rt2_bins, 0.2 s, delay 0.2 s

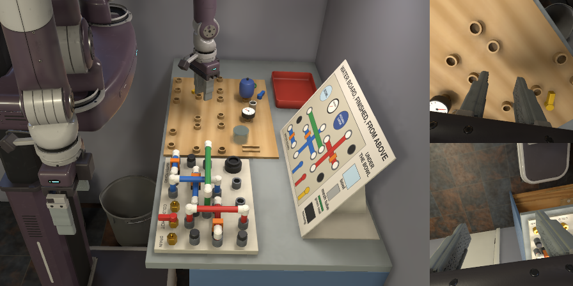R 94 -381 247, 0 0 -100, 0 100 0, 94. L 321 248 91, -1 -1 -100, -59 81 0, 38. Base. Camera 322 -905 828, 3 77 -63, 100 -1 4

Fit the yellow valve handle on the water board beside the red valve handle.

0 128 128 128 128 128 128 0 124 165 119 128 127 140 153 128 128 128
